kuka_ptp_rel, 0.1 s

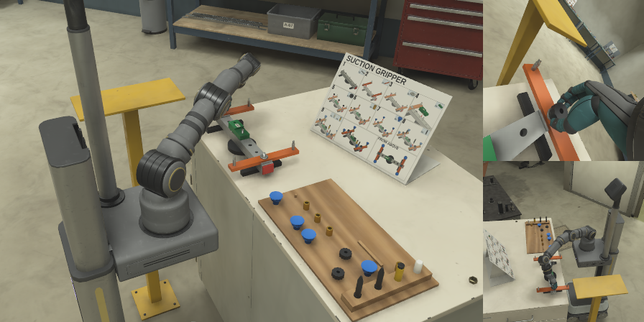R joints -31 62 24 41 15 69 -79, 427 449 983, 0 0 -100, -44 90 0, 25, tips 12 21 104, 20 58 105, 5 58 105. Torso joints 577. Base. Camera -215 -1050 1885, 35 74 -57, 90 -43 1

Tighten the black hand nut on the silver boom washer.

PTP_REL {A1 -0.23, A2 -4.77, A3 -1.78, A4 7.98, A5 1.01, A6 -8.32, A7 6.98}
GRIP(9.7)
